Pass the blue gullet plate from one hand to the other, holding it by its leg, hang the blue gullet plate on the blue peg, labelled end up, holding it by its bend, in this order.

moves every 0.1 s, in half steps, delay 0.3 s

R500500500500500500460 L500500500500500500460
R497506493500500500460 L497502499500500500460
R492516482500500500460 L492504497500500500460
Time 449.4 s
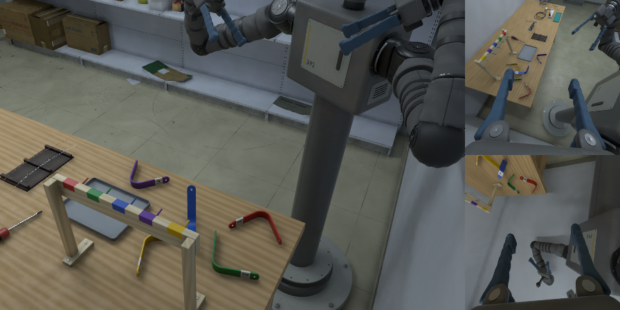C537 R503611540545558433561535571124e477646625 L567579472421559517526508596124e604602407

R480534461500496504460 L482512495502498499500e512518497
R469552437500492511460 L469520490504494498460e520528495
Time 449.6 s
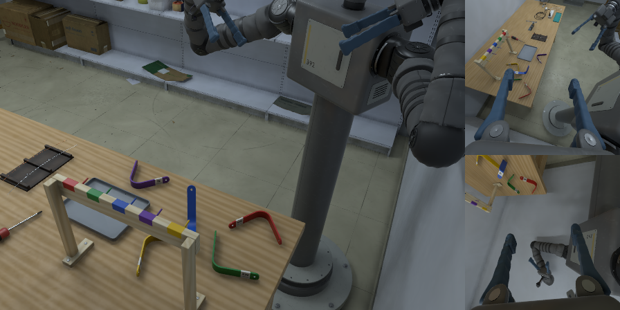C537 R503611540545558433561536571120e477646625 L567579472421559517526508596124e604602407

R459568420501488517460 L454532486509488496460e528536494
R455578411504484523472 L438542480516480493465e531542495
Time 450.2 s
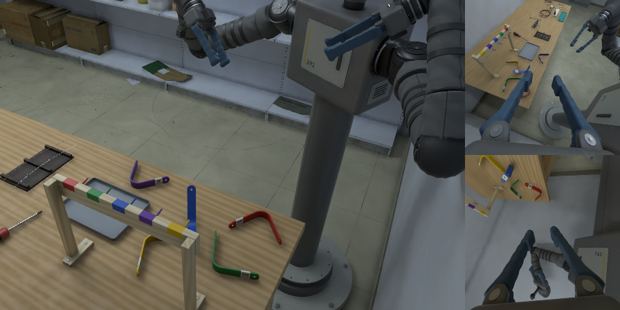C537 R494627521544565439547541578036e474646618 L555587468422562513514498599045e609610406

R454586404502482528500 L440550479526466488500e501522502
R457586405502484528500 L440552479526466488500e501520502
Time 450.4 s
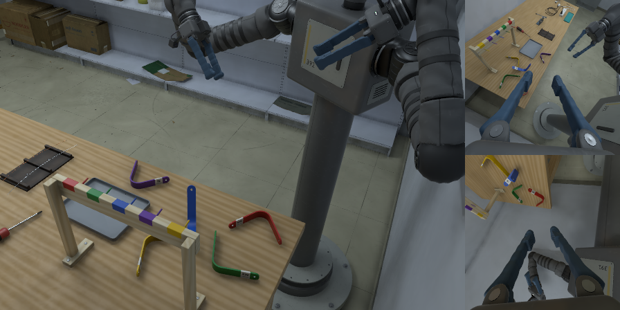C537 R491632515543568441541543580036e472645614 L550590467423563511507491599045e609613406

R457588405502484528500 L440552479526464488500e501516502
R460588406502482528500 L440552479527464488500e495516502
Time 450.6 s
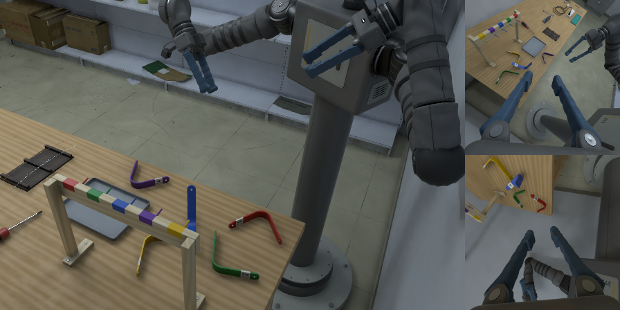C537 R487640507541572444533545583036e471644608 L545595465425566508496484599045e609615406

R462588405502482528500 L443552480527464488500
R462590405502482528500 L443552480527466488500e489516505
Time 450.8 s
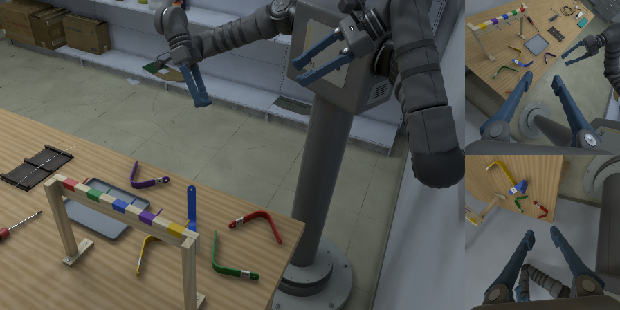C537 R484647499539575447525547585036e470644602 L540599463427568506486477596045e609616407

R464592406503484527500 L443554480526466488500e489514505
R470594408503484525500 L443554480526466488500e493508503
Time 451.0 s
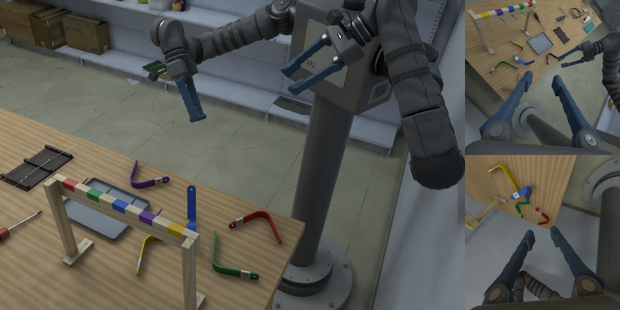C537 R481655491536578449517548586036e469644596 L535604461429571504475470592045e608617407

R475594410501488522500 L443554482526466488500e488510503
R484596415500492515500 L445552481526466488500e485512505
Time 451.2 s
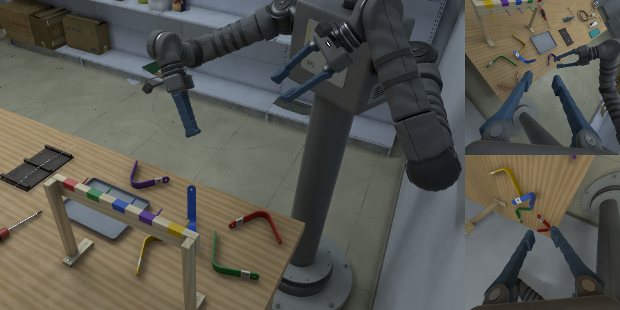C537 R477665481532582453506548588036e469644589 L529609459432574502462463585045e607618407

R492584429 L453546484522472490500e485510505
R500566447 L464536488516478493500e490506502
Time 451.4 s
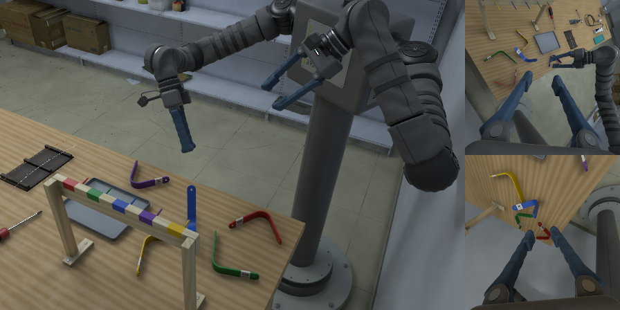C537 R475671475530584454501548588036e470645582 L525613458434575501455459579045e606619407

R503542468 L480522494509486496500e496500502
L490510498
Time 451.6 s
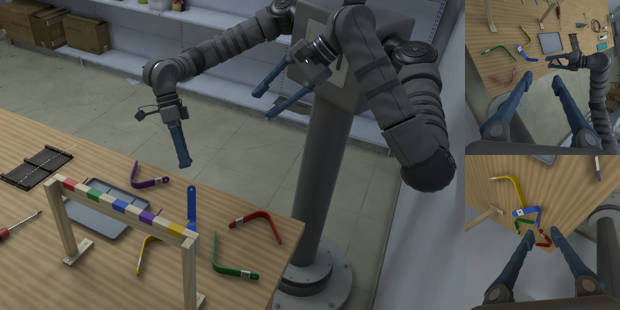C537 R474679468528585455498547588036e472647576 L521617456437578501446456572045e605620408

hold
hold
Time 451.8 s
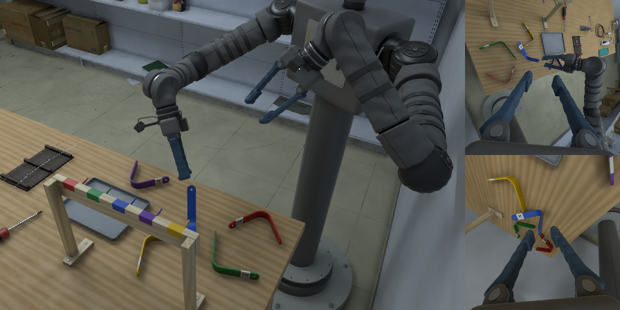C537 R475683465528585455498547588036e474648573 L518620455438579500442454567045e604620408

hold
R502508495
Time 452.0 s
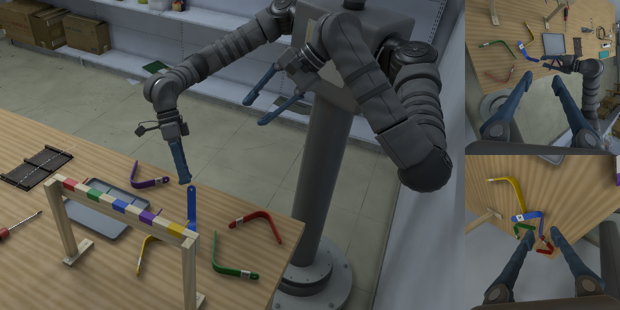C537 R475684464527585455498548588036e474649573 L518620455438579500441454566045e604620408

R506518489
R513538476
R518554468e525528473
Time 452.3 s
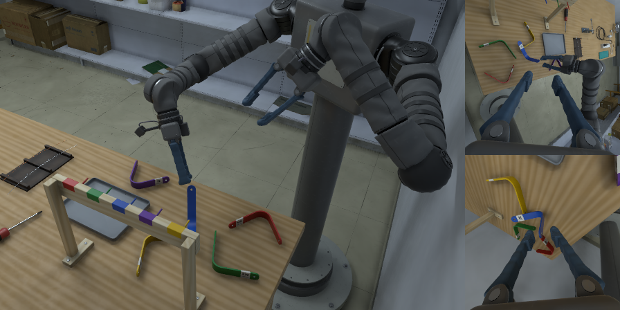C537 R475684464527585455498548588036e474649573 L518620455438579500441454566045e604620408

R521564464e530532469
R520564467e529532472
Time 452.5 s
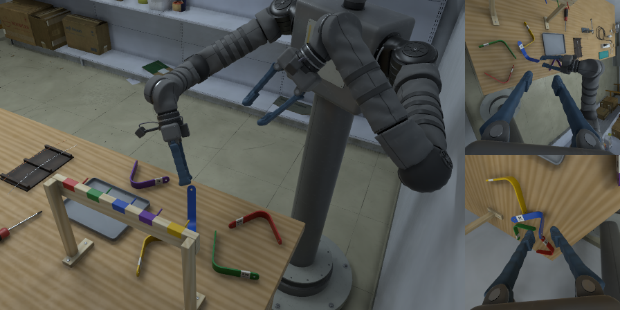C537 R475686463527585455498548588036e475650572 L518620455438579500441454566045e604620408

R516548473499500503500
R511534482
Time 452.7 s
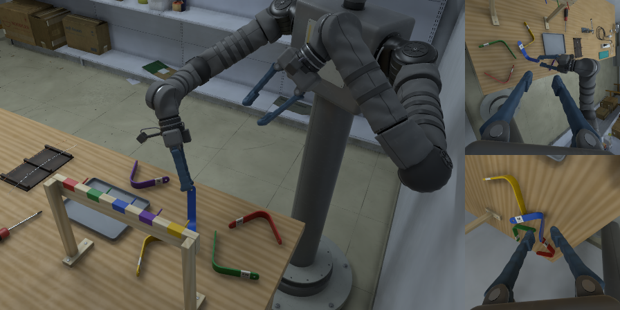C537 R477691460527585455498548588036e478653569 L518620455438579500441454566045e604620408

R507518490
R503508497500500500500
